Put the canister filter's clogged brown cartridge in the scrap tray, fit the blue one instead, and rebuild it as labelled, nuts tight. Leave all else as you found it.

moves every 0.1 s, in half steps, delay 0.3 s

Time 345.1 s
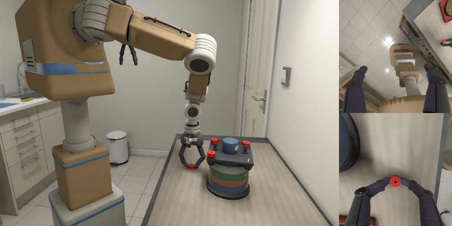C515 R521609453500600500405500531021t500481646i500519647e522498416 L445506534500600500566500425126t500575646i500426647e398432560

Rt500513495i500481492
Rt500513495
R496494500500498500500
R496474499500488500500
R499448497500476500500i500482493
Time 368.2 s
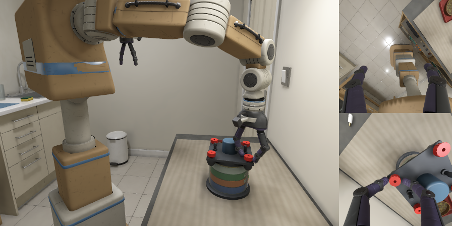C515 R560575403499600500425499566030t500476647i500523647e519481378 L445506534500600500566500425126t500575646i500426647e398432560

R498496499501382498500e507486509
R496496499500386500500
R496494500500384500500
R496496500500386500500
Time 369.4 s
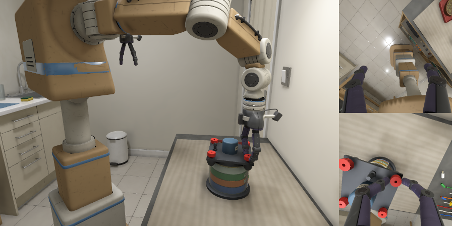C515 R560575403499600500517500401023t500481647i500520647e520476380 L445506534500600500566500425126t500575646i500426647e398432560

R496496499500528500500t500519490i500470485
R496496499500562500500t500521490i500468484
R496494499500596500500t500521490
R496494500500610500500
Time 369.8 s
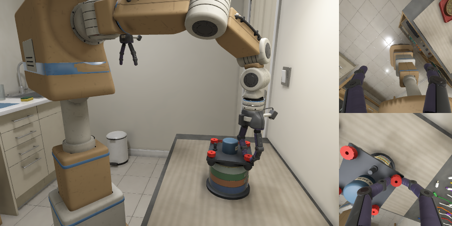C515 R560575403500600500522500402019t500483646i500518646e520476379 L445506534500600500566500425126t500575646i500426647e398432560

R496496500500612500500i500470485
R496494500499612502500
R496494500499612502500e503502510
R496496500500612500500
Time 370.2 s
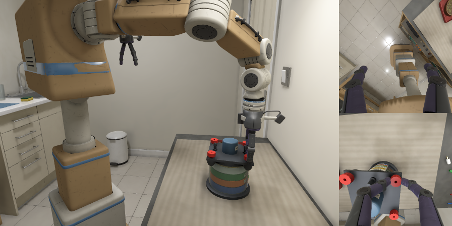C515 R560575403500600500454500411018t500484646i500518646e519478379 L445506534500600500566500425126t500575646i500426647e398432560

R495494502500612500500
R495494502500612500500
R495496502500612500500
R495496502500614500500
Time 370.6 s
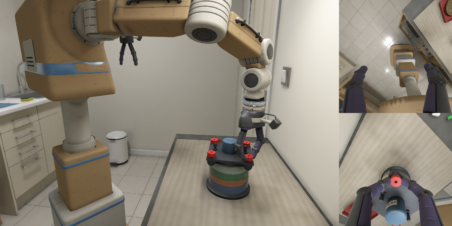C515 R560575403500600500403500475018t500483646i500517646e519479378 L445506534500600500566500425126t500575646i500426647e398432560

R495496502500616500500
R497496503502614501500
R497496503502612501500
R497496503500614500500e504502508
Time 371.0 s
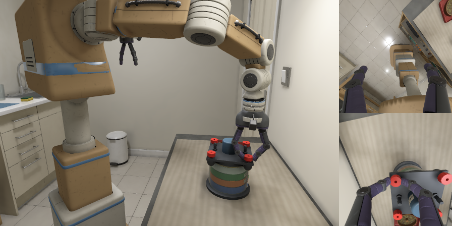C515 R560575403500600500417500555017t500483646i500517646e519481378 L445506534500600500566500425126t500575646i500426647e398432560

R497496503500610500500
R497496503502596501500
R497496503502578501500
R497496503500568500500
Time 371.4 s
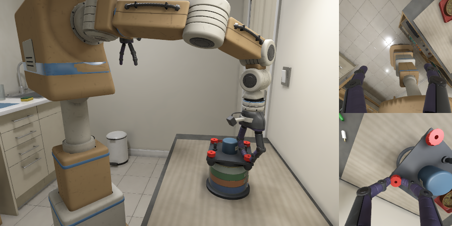C515 R560575403500600500485500599017t500483646i500517646e519482378 L445506534500600500566500425126t500575646i500426647e398432560

R497494503500564500500
R497496501500564500500
R497496501500566500500
R497494501501566498500
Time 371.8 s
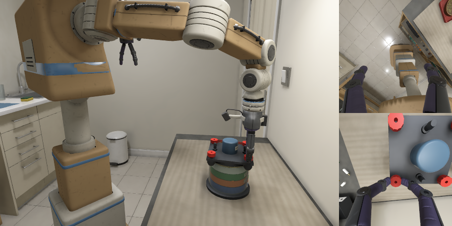C515 R560575403500600500541500591017t500483646i500517646e519483378 L445506534500600500566500425126t500575646i500426647e398432560

R497496501501562498500
R497496501500538500500
R497496501500514500500
hold
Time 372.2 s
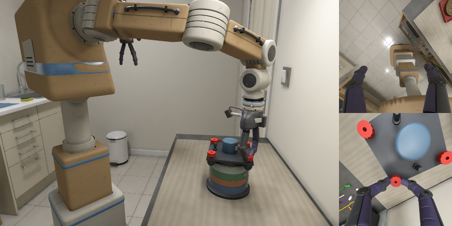C515 R560575403500600500579500562018t500483646i500517646e518484377 L445506534500600500566500425126t500575646i500426647e398432560

hold
R497496501500524500500
R497496501500544500500
R497496501500534500500
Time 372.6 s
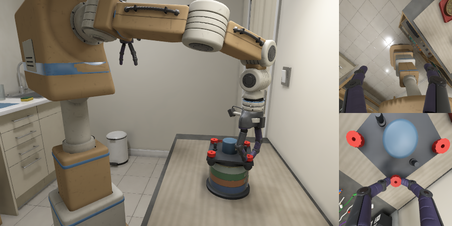C515 R560575403500600500585500552018t500483646i500517646e518484378 L445506534500600500566500425126t500575646i500426647e398432560

hold
hold
Rt500517493i500477490
Rt500506498i500492497
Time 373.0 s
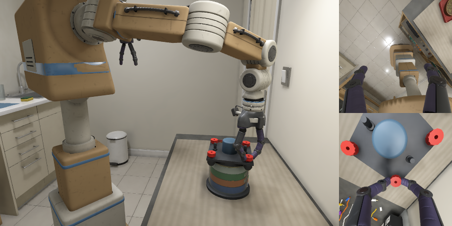C515 R560575403500600500594500534018t500483646i500517646e518485378 L445506534500600500566500425126t500575646i500426647e398432560

Rt500499500i500501500
R496492500501500498500t500497500i500503500
R496474500501494498500t500496500i500505500
R495456502500486500500t500483499i500517500
R490450509500468500500t500479499i500518500
R485452518500450500500t500485500i500514500e502474501
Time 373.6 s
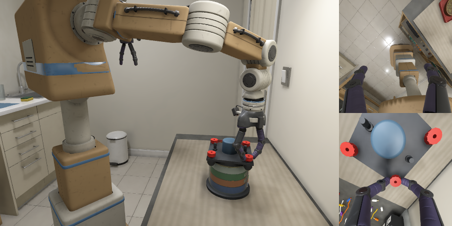C515 R560574403500600500594500534024t500480646i500520646e518484377 L445506534500600500566500425126t500575646i500426647e398432560

R477460532500436500500t500495500e504468506
R471466545498428499500e512468515
R467476550498430499500e510474519
R467484550499432502500e513474524
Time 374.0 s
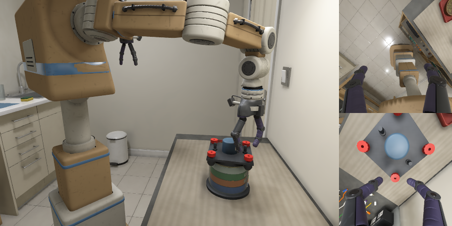C515 R558565406501600500580499559060t500461646i500537646e518478376 L445506534500600500566500425126t500575646i500426647e398432560

R471494545499442502500e514482525
R476500536500458500500e509492522
R483506523500476500500
R488510508
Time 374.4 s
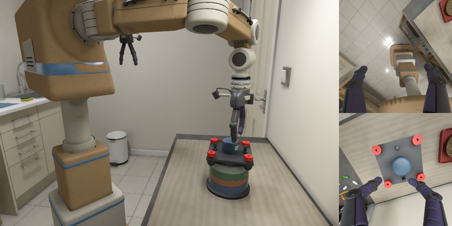C515 R552561417500600500541500591060t500461646i500538646e520473380 L445506534500600500566500425126t500575646i500426647e398432560

hold
R496500500
hold
hold
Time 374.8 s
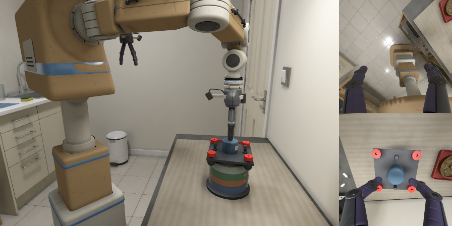C515 R550563421500600500526500596060t500461646i500538646e521474381 L445506534500600500566500425126t500575646i500426647e398432560

hold
R497512501
R497530501
R497538501
R498536499
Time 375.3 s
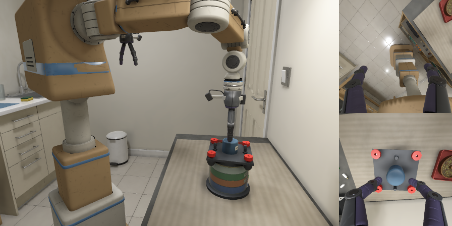C515 R550565421500600500527500596060t500461646i500538646e521474382 L445506534500600500566500425126t500575646i500426647e398432560

R498530499
R498520499t500505500i500495500
R496508500
Rt500505500i500495500
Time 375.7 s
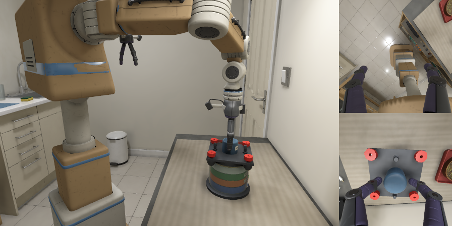C515 R550573421500600500527500596060t500461646i500538646e522477384 L445506534500600500566500425126t500575646i500426647e398432560

Rt500505500i500495500
Rt500505500i500495500
Rt500500501i500495500
Rt500516496i500477494
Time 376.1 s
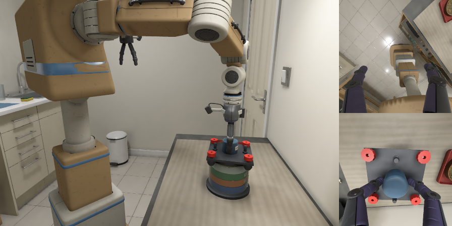C515 R550574421500600500527500596050t500467646i500533647e522478384 L445506534500600500566500425126t500575646i500426647e398432560

Rt500533487i500455479
Rt500544477i500443463
hold
Rt500544477i500442462
hold
Rt500543478
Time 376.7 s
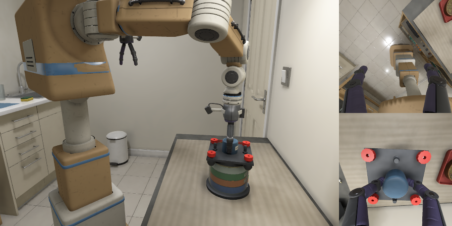C515 R550575421500600500527500596043t500470645i500530646e521478384 L445506534500600500566500425126t500575646i500426647e398432560

R500492500
R503480499
R507470492
R520468475
R534474461
R541472451500498500500
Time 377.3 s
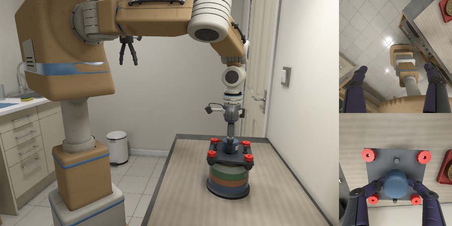C515 R551574421500600500527500596043t500470645i500530646e521478383 L445506534499600500566500425126t500575646i500426647e398432560

R549474448
R548482450501498498500
R543488454
R537488458499498497500
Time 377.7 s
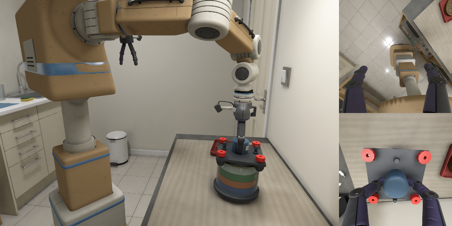C515 R559570411499600500526500597043t500470645i500530646e521477382 L445506534500600500566500425126t500575646i500426647e398432560

R528490465
R519498477
R510506485
R502508494
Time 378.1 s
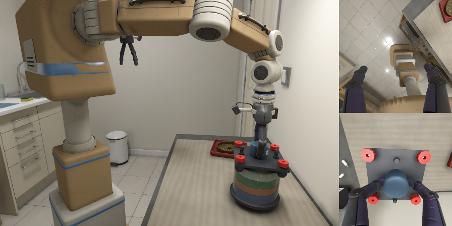C515 R569571402500600500525500597043t500470645i500530646e522478385 L445506534500600500566500425126t500575646i500426647e398432560

R496504499
hold
hold
R494490500
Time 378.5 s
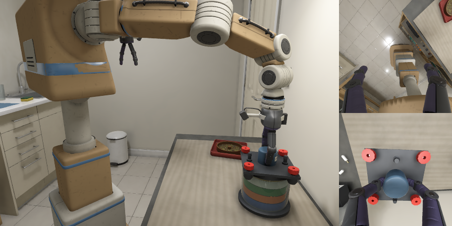C515 R572574399500600500525500597043t500470645i500530646e523480388 L445506534500600500566500425126t500575646i500426647e398432560

hold
R496486500
hold
hold
hold
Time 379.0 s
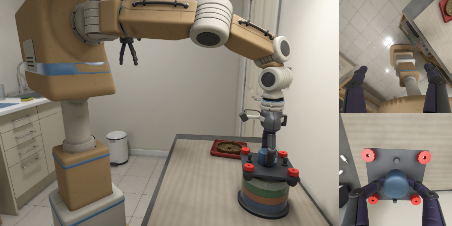C515 R572574399500600500525500597043t500470645i500530646e523480388 L445506534500600500566500425126t500575646i500426647e398432560

R494490500t500537483i500447470
R494500500t500517495i500474492
R494500500500498500500t500499500i500501500
R494494500t500497500i500503500
R494476500t500496500i500504500
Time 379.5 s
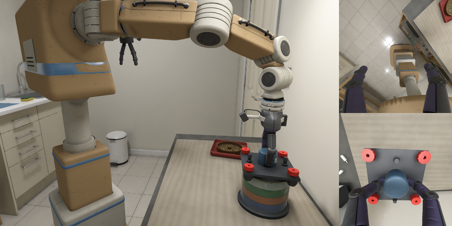C515 R572575399500600500525500597044t500470645i500530646e523480388 L445506534500600500566500425126t500575646i500426647e398432560

R493454502t500494500i500507500
R484440509500492500500t500494500
R470438519500482500500t500496500i500504500
R450452533500474500500i500501500
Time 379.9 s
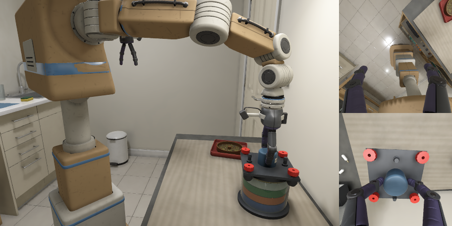C515 R571570399500600500524500597053t500465645i500535647e523478387 L445506534499600500566500425126t500575646i500426647e398432560

R431466547500468500500t500495500i500505500
R418474559499462502500e490484481
R409474569499458502500e495482492
R414476566499460502500e500486500
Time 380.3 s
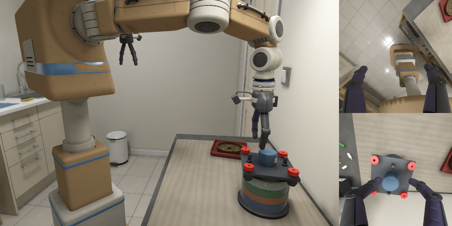C515 R563560406501600501506499600062t500460646i500539647e519473378 L445506534500600500566500425126t500575646i500426647e398432560

R422480556499464502500e503480510
R434484546501470503500
R446486537501476503500
R460488528499482502500
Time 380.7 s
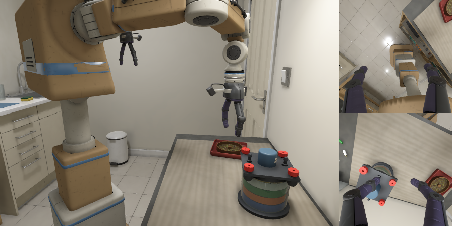C515 R545556419501600500477500597070t500457645i500543647e518469377 L445506534500600500566500425126t500575646i500426647e398432560

R472490519499488502500
R483494511501494503500
hold
hold
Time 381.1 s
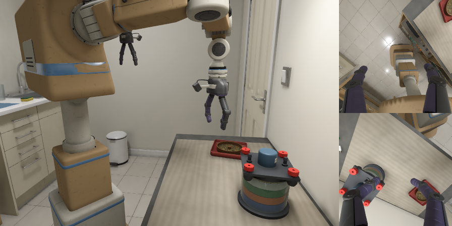C515 R537554426501600500464500593070t500457645i500543647e519468379 L445506534500600500566500425126t500575646i500426647e398432560

R496496499500500500500
hold
hold
hold
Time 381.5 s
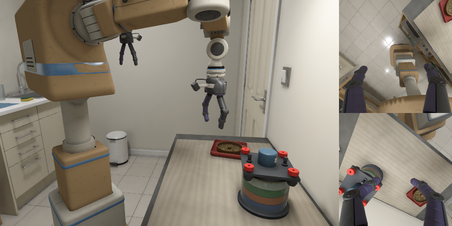C515 R536554426500600500463500593070t500457645i500543647e519468379 L445506534500600500566500425126t500575646i500426647e398432560

hold
hold
hold
hold
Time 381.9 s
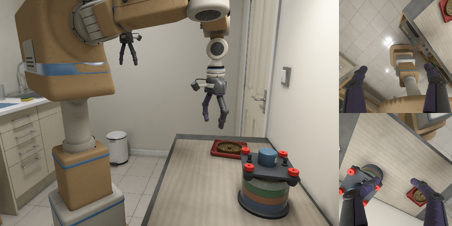C515 R536554426500600500463500593070t500457645i500543647e519468379 L445506534500600500566500425126t500575646i500426647e398432560

hold
hold
hold
hold
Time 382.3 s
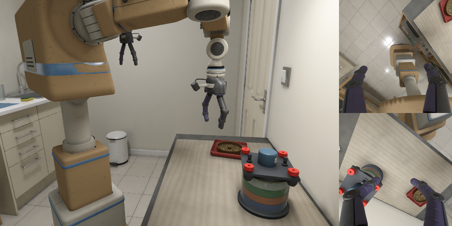C515 R536554426500600500463500593070t500457645i500543647e519468379 L445506534500600500566500425126t500575646i500426647e398432560

done
